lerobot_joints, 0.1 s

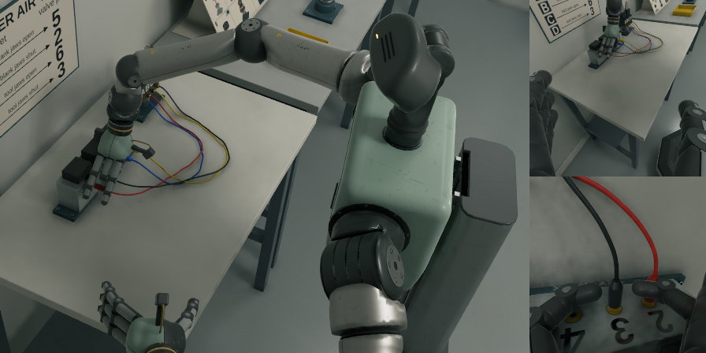R joints 82 29 -102 58 -60 13 33, 670 -201 42, 8 28 -96, 1 96 28, 28, tips 0 -24 128, 23 95 136, 0 21 130, -23 93 137. L joints -38 60 55 130 -61 36 137, 399 288 320, 39 -84 -37, -92 -35 -18, 126, tips 0 76 145, 23 -74 147, 0 -74 147, -23 -74 147. Torso joints 812. Base. Camera 178 942 1333, 7 -71 -70, -97 -22 12
{"right_j1.pos": 81.7, "right_j2.pos": 29.2, "right_j3.pos": -101.6, "right_j4.pos": 58.3, "right_j5.pos": -60.3, "right_j6.pos": 13.5, "right_j7.pos": 32.9, "right_grip.pos": 22, "right_thumb_x.pos": 0.0, "right_thumb_y.pos": -24.4, "right_thumb_z.pos": 128.4, "right_index_x.pos": 23.0, "right_index_y.pos": 95.3, "right_index_z.pos": 135.5, "right_middle_x.pos": 0.0, "right_middle_y.pos": 21.1, "right_middle_z.pos": 130.0, "right_ring_x.pos": -23.0, "right_ring_y.pos": 93.4, "right_ring_z.pos": 136.8, "left_j1.pos": -37.9, "left_j2.pos": 59.6, "left_j3.pos": 54.6, "left_j4.pos": 129.6, "left_j5.pos": -61.1, "left_j6.pos": 35.9, "left_j7.pos": 136.9, "left_grip.pos": 100, "left_thumb_x.pos": 0.0, "left_thumb_y.pos": 75.8, "left_thumb_z.pos": 144.9, "left_index_x.pos": 23.0, "left_index_y.pos": -74.1, "left_index_z.pos": 146.5, "left_middle_x.pos": 0.0, "left_middle_y.pos": -74.1, "left_middle_z.pos": 146.5, "left_ring_x.pos": -23.0, "left_ring_y.pos": -74.1, "left_ring_z.pos": 146.5, "t1.pos": 811.6, "forward.pos": 0.0, "left.pos": 0.0, "turn_left.pos": 0.0}

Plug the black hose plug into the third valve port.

{"right_j1.pos": 81.9, "right_j2.pos": 29.6, "right_j3.pos": -101.4, "right_j4.pos": 59.1, "right_j5.pos": -60.5, "right_j6.pos": 13.2, "right_j7.pos": 33.2, "right_grip.pos": 19, "right_thumb_x.pos": 0.0, "right_thumb_y.pos": -22.0, "right_thumb_z.pos": 128.8, "right_index_x.pos": 23.0, "right_index_y.pos": 99.5, "right_index_z.pos": 132.1, "right_middle_x.pos": 0.0, "right_middle_y.pos": 20.5, "right_middle_z.pos": 130.4, "right_ring_x.pos": -23.0, "right_ring_y.pos": 100.6, "right_ring_z.pos": 131.1, "left_j1.pos": -37.9, "left_j2.pos": 59.6, "left_j3.pos": 54.6, "left_j4.pos": 129.7, "left_j5.pos": -61.1, "left_j6.pos": 35.9, "left_j7.pos": 136.9, "left_grip.pos": 100, "left_thumb_x.pos": 0.0, "left_thumb_y.pos": 75.8, "left_thumb_z.pos": 144.9, "left_index_x.pos": 23.0, "left_index_y.pos": -74.1, "left_index_z.pos": 146.5, "left_middle_x.pos": 0.0, "left_middle_y.pos": -74.1, "left_middle_z.pos": 146.5, "left_ring_x.pos": -23.0, "left_ring_y.pos": -74.1, "left_ring_z.pos": 146.5, "t1.pos": 811.7, "forward.pos": 0.1, "left.pos": 0.0, "turn_left.pos": 0.0}
